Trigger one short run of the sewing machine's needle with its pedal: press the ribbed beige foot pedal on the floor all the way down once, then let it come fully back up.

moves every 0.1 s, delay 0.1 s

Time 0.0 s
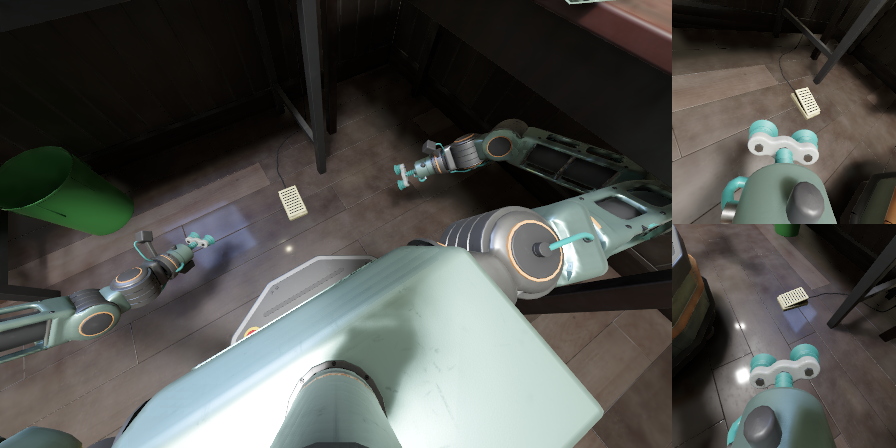C566 R548645345425566504481471594040e636583291 L404653302526554580597489477040e358563226

hold
R493502501499502500500
R483506503498504499500
R471511506497506499500
R461515508496508498500
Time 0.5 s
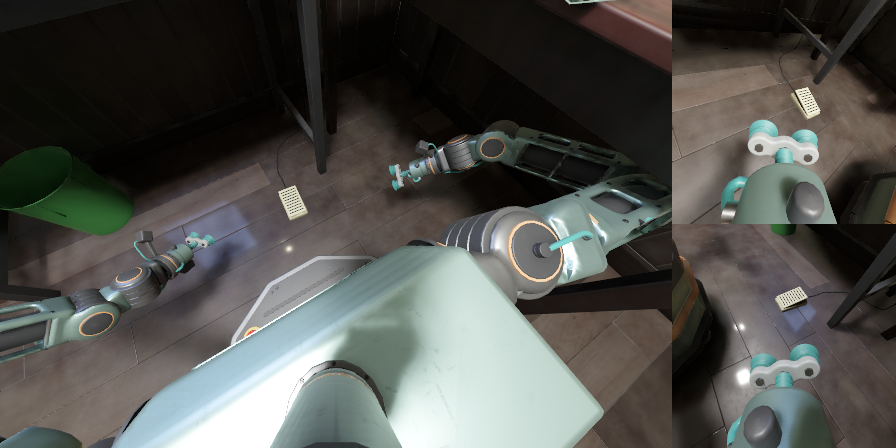C566 R543647346425566506484473595040e635582294 L404653302526554580597489477040e358563226

R455516509496510498500
R453517509496511498500
R454517509496511498500
R454517509496511498500
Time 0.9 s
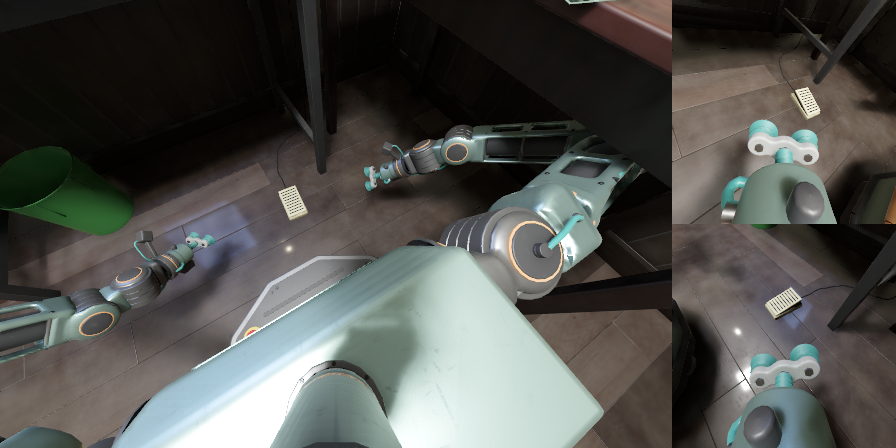C566 R523654350429569512497480598040e625577316 L404653302526554580597489477040e358563226

R454517510496511498500
R454518509495511498500e447501544 Le500500500
R453518509495511498500
R453519509496511499500
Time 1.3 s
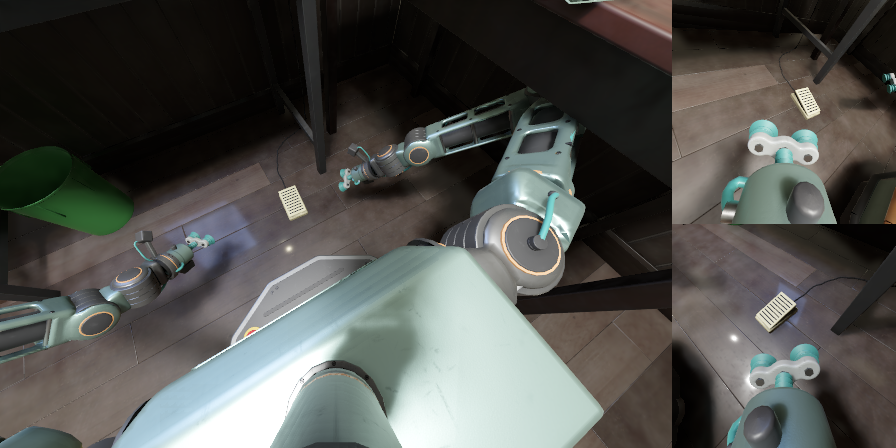C566 R504662354433572517512487598040e603573338 L404653301526554580597489477040e358563226

R454519510496510499500
R454519510496510498500
R454519510496511498500
R454520509495511498500
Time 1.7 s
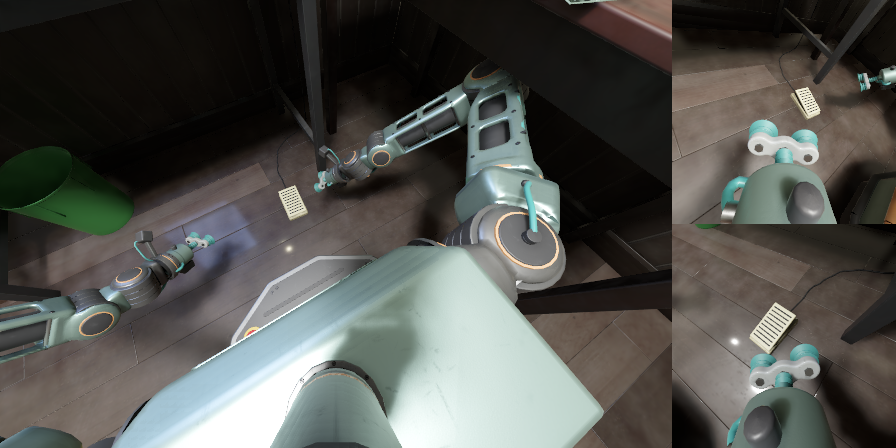C566 R484670358438575522526493596040e579577350 L404653302526554580597489477040e358563226

R457520509495510498500
R462519509496509498500
R470517508497508499500
R478515506498506499500
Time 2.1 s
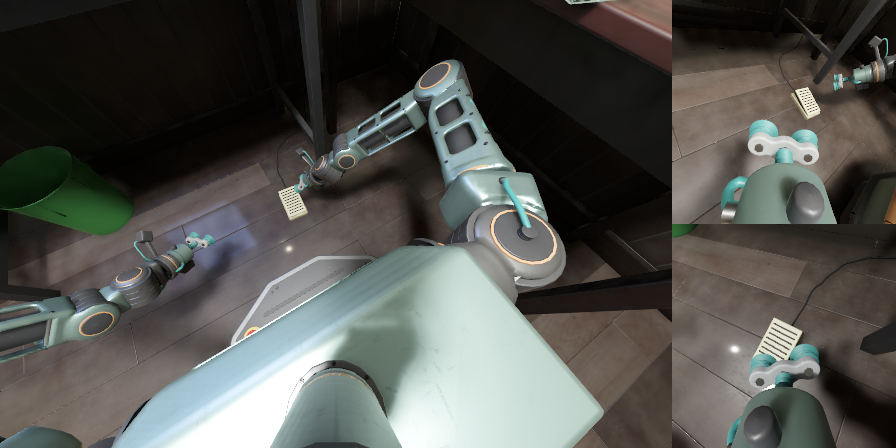C566 R466679362443578525540499592040e556583354 L404653302526554580597489477040e358563226

R487510504499504499500
R494504502
hold
hold
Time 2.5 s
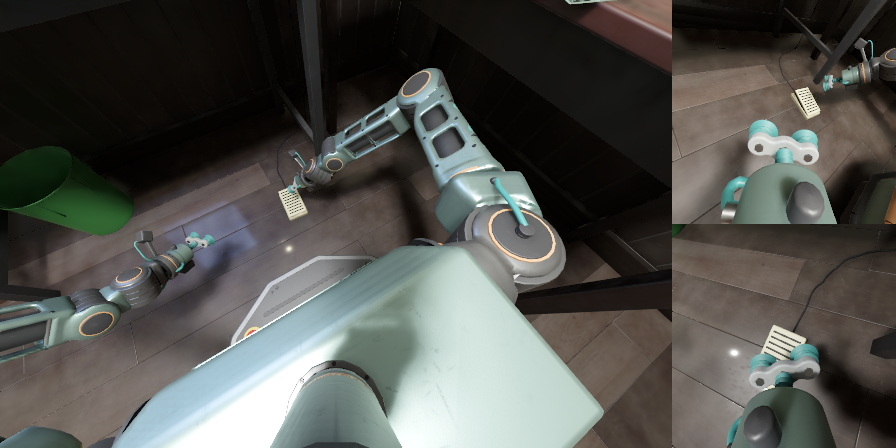C566 R461682364445579527544500590040e548586354 L404653302526554580597489477040e358563226

R499501500
R495507502
R489515504
R485521506
R483524506
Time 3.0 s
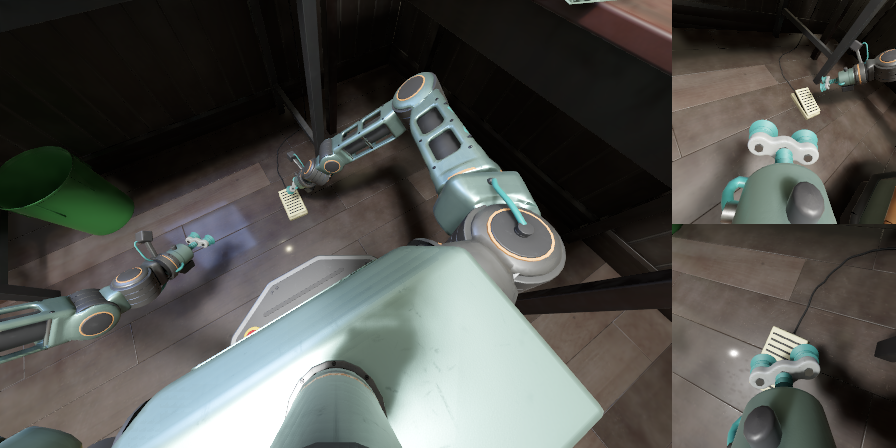C566 R459686365445579527544500590040e545589353 L404653302526554580597489477040e358563226

R484526506
R485526506
R489522505
R493518503
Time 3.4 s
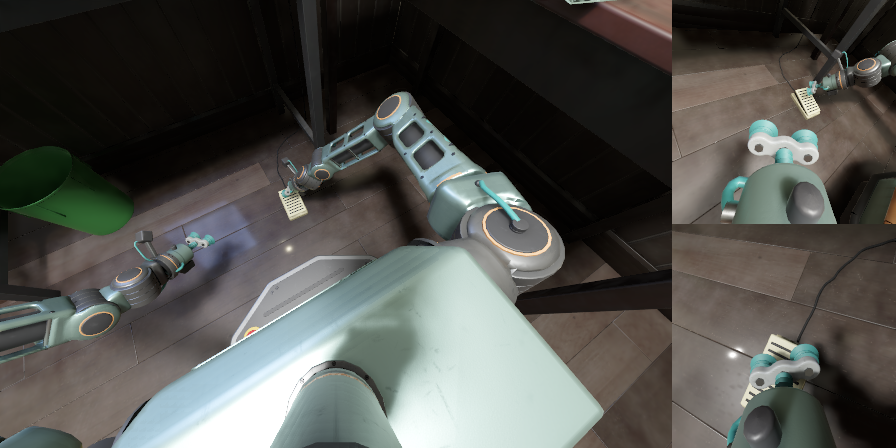C566 R452697367445579527544500590040e536598350 L404653302526554580597489477040e358563226

R495516502
R496515502
R498514502
R499513501
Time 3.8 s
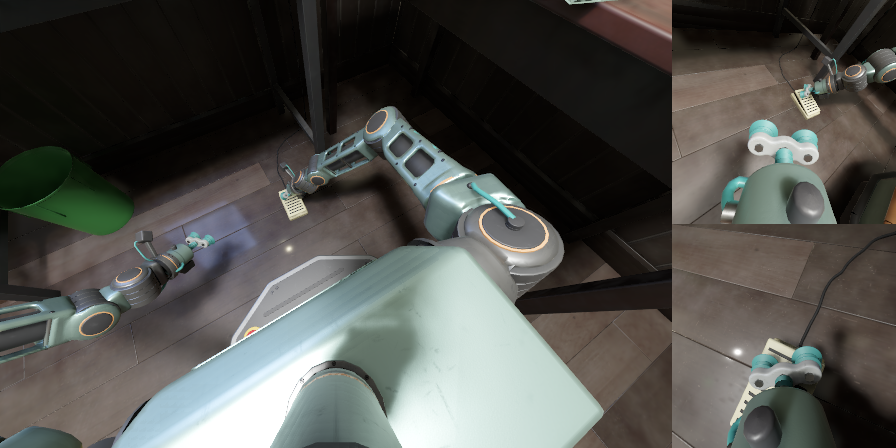C566 R449704368445579527544500590040e531604347 L404653302526554580597489477040e358563226

R500511500
R500510499
hold
hold
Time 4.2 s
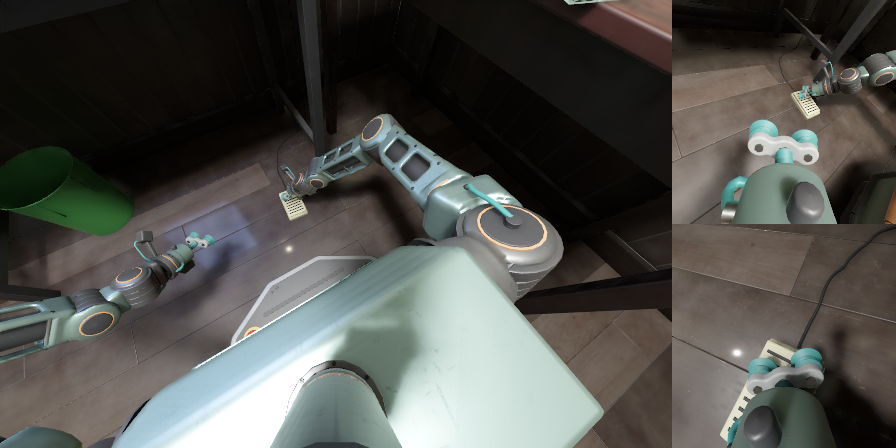C566 R449708369445579527544500590040e529607345 L404653302526554580597489477040e358563226

hold
R500507498
R500509498
hold
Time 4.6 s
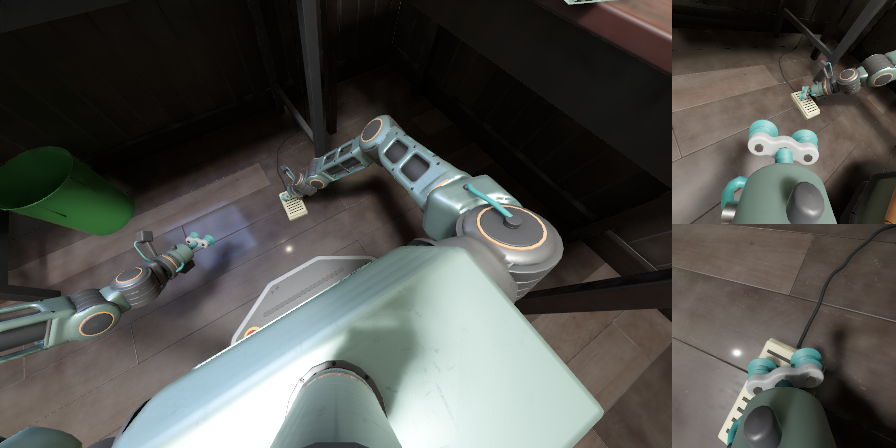C566 R449708369445579527544500590040e529607345 L404653302526554580597489477040e358563226

hold
hold
hold
R502501497
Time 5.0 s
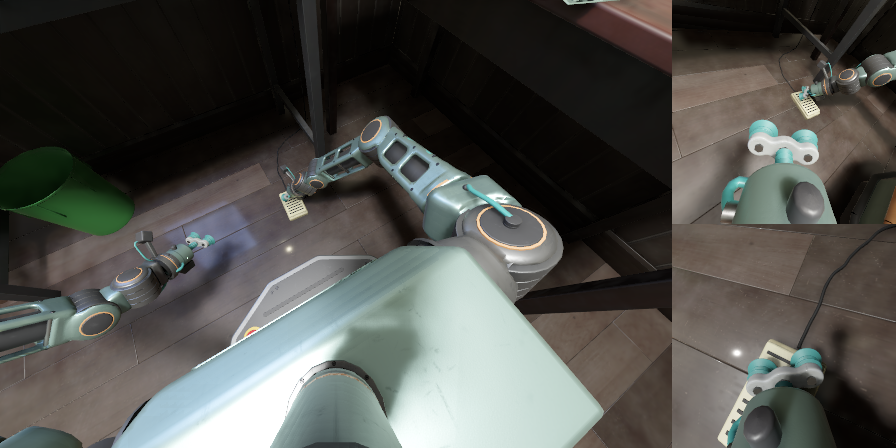C566 R448708370445579527544500590040e529607345 L404653302526554580597489477040e358564227

R504494496
R505484495
R507477495
R511467495
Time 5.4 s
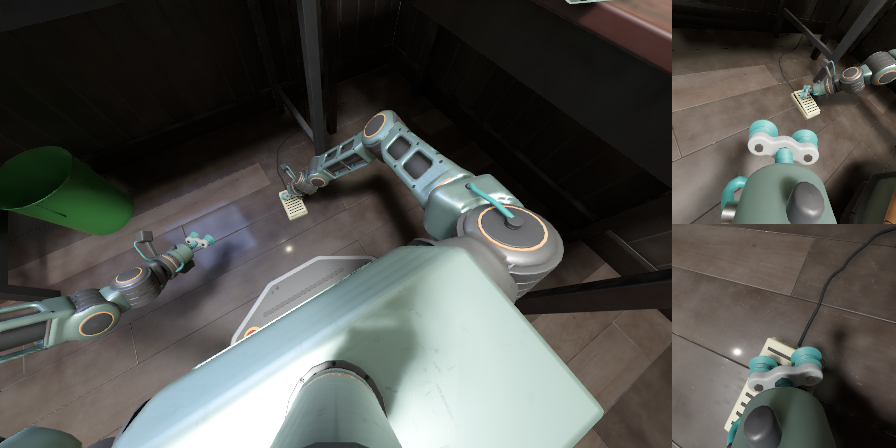C566 R450704368445579527544500590040e531604347 L404653302526554580597489477040e358563226

R516459493
R520455490
R522456489
R524457488
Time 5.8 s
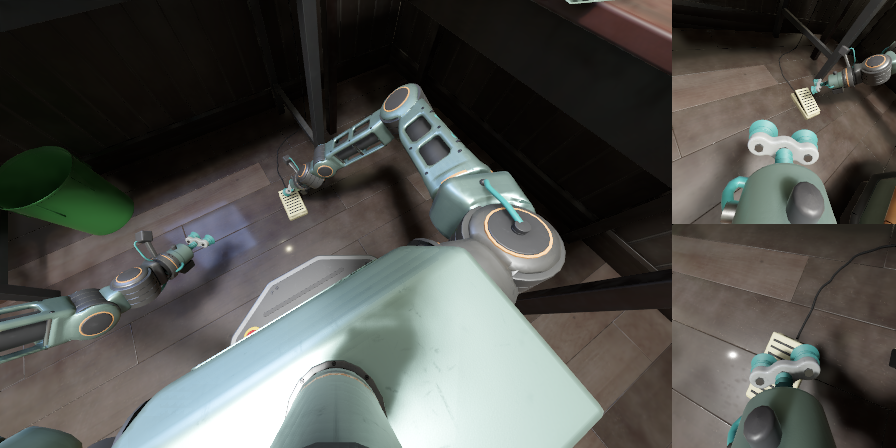C566 R456688365445579527544500590040e542591352 L404653302526554580597489476040e358563226

R525460487
R522467488
R518474491
R510485495
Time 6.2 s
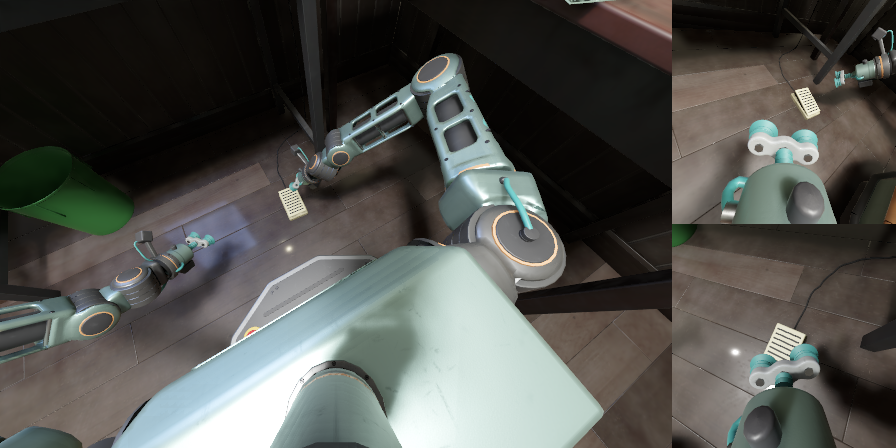C566 R466672360445579527544500590040e555579355 L404653302526554580597489476040e358563226

hold
hold
hold
hold
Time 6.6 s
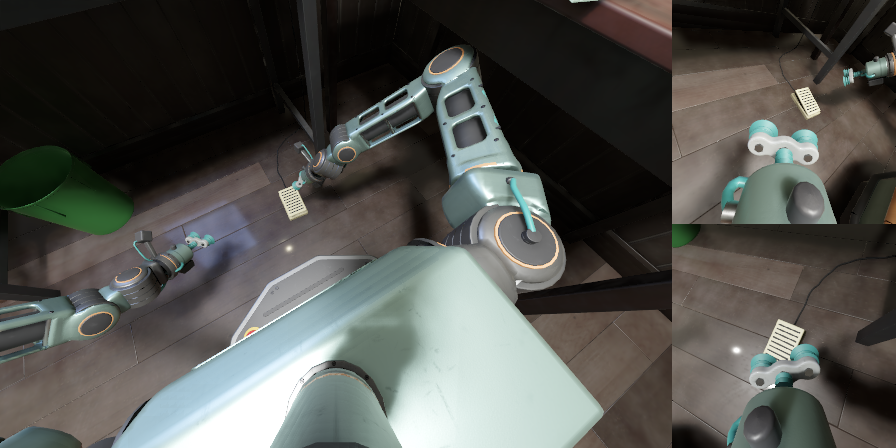C566 R469668358445579527544500590040e558576354 L404653301526554580597489477040e358563226

hold
hold
hold
hold
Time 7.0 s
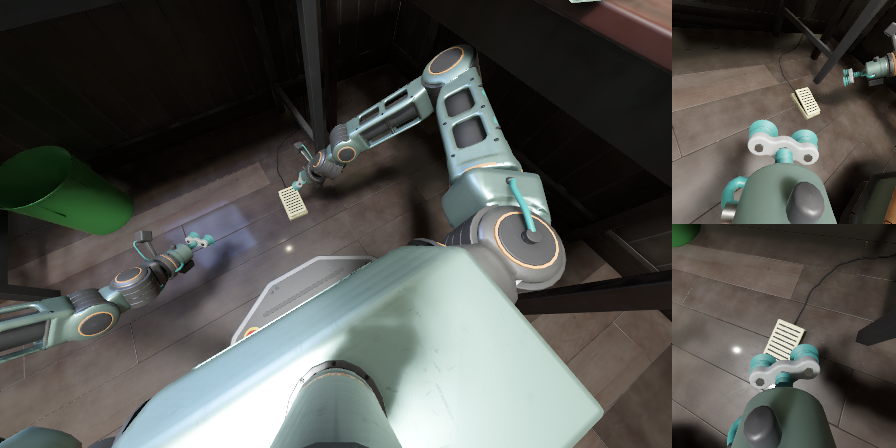C567 R469669358445579526544500590040e558576354 L404653301526554580597489477040e358563226

hold
hold
hold
hold
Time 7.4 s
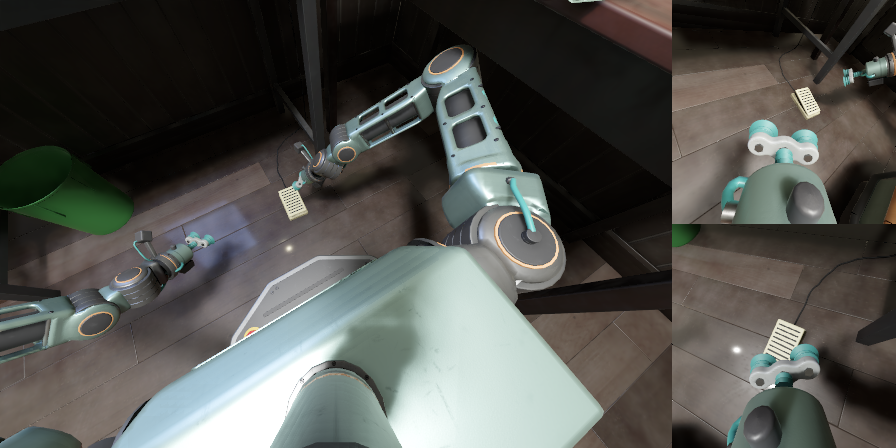C567 R469669358445579526544500590040e558576354 L404653301526554580597489477040e358563226

done
